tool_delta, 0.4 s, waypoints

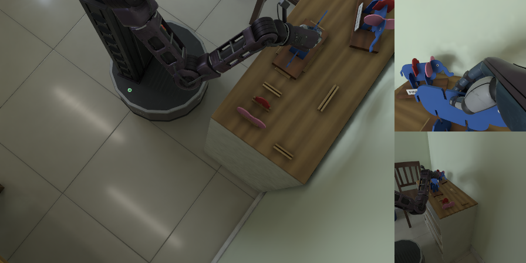R 365 970 518, 49 65 58, 82 -13 -55, 1, tips 13 31 104, 18 46 105, 3 44 105, -11 43 102, -23 41 91. Base. Camera 1948, 1 98 21, 100 -1 0

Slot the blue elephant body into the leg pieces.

R494499505499500499499t500504499i500499499m500499500r500500500l500500500 B500500500
